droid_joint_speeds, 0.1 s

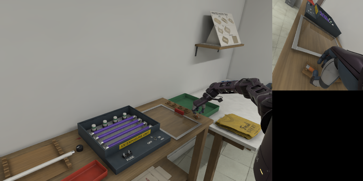R joints 71 89 -104 48 156 -66 -100, 328 -595 27, 3 2 -100, 81 58 4, 11, tips 14 23 90, 14 56 92, 5 36 62, -9 33 56, -18 33 50. Torso joints 656. Base. Camera 307 511 591, 36 -85 -38, -91 -40 4

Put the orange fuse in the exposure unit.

[-0.23, -0.12, -0.12, -0.10, 0.35, 0.10, -0.24, 0.87, 0.000, 0.000, 0.000, 0.000, 0.000, 0.000, 0.000, 0.000, 0.000, 0.000, 0.000, 0.000, 0.000, 0.000, 0.000, 0.000, 0.000, 0.000, 0.00]
